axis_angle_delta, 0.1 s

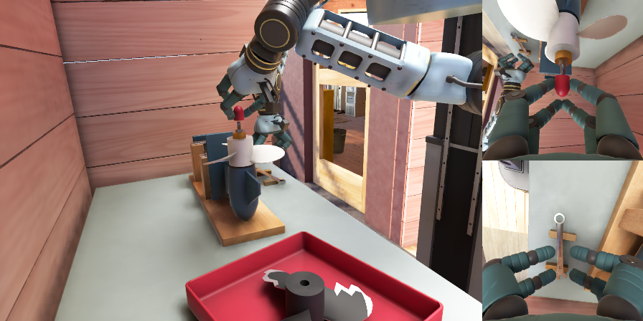R 270 -339 77, 0 0 -100, 98 20 0, 17, tips 19 -17 109, 19 16 109, -19 17 109, -19 -17 109. L 427 -110 272, 15 -77 -62, 98 19 -1, 17, tips 18 16 131, 19 -17 131, -19 -7 131, -19 5 131. Base. Camera 605 536 355, -26 -92 -29, -96 29 -7

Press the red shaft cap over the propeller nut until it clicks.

right position: 0.0 0.0 0.0; thumb: 0.0 0.0 0.0; index: 0.0 0.0 0.0; middle: 0.0 0.0 0.0; ring: 0.0 0.0 0.0
left position: 0.0 0.0 -0.2; gripper: 0.1; thumb: 0.0 -0.5 -0.1; index: 0.0 0.7 -0.2; middle: 0.0 0.7 -0.2; ring: 0.0 -0.6 -0.3
base: 0.0 0.0 0.0
